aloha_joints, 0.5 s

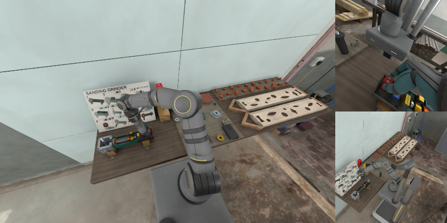R joints 8 43 54 93 -26 93 -118, 367 155 106, 20 -34 -92, -98 -1 -21, 5, tips 13 28 104, 13 52 105, 6 38 52. Torso joints 587. Base. Camera 14 139 675, 63 -17 -76, -27 -96 0
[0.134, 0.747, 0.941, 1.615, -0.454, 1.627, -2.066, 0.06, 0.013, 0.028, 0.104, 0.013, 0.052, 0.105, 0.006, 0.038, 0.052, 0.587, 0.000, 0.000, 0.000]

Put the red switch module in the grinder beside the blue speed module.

[0.146, 0.758, 0.930, 1.623, -0.454, 1.612, -2.066, 0.00, 0.014, 0.038, 0.101, 0.015, 0.041, 0.101, 0.006, 0.038, 0.053, 0.587, 0.000, 0.000, 0.000]
